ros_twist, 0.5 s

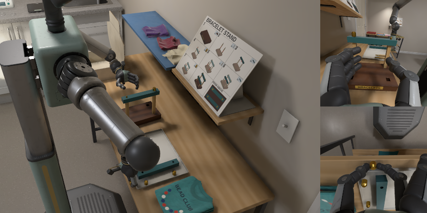R 229 -289 19, 6 4 -100, -8 100 3, 14, tips 0 -18 145, 23 102 130, 0 14 145, -23 101 131. L 406 242 163, 7 -100 0, -100 -7 0, 59, tips 0 39 145, 23 -38 147, 0 -38 147, -23 -38 147. Base. Camera -17 -1105 1113, 33 72 -61, 92 -39 3

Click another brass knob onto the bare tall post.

right_twist: {linear: {x: -0.001, y: 0.000, z: 0.028}, angular: {x: 0.00, y: 0.00, z: 0.00}}
right_gripper: {position: 0.000}
right_thumb: {thumb_x: 0.000, thumb_y: 0.000, thumb_z: 0.000}
right_index: {index_x: 0.000, index_y: 0.000, index_z: 0.000}
right_middle: {middle_x: 0.000, middle_y: 0.000, middle_z: 0.000}
right_ring: {ring_x: 0.000, ring_y: 0.000, ring_z: 0.000}
left_twist: {linear: {x: 0.000, y: 0.000, z: 0.000}, angular: {x: 0.00, y: 0.00, z: 0.00}}
left_gripper: {position: 0.060}
left_thumb: {thumb_x: 0.000, thumb_y: 0.000, thumb_z: 0.000}
left_index: {index_x: 0.000, index_y: 0.000, index_z: 0.000}
left_middle: {middle_x: 0.000, middle_y: 0.000, middle_z: 0.000}
left_ring: {ring_x: 0.000, ring_y: 0.000, ring_z: 0.000}
cmd_vel: {linear: {x: 0.000, y: 0.000}, angular: {z: 0.000}}
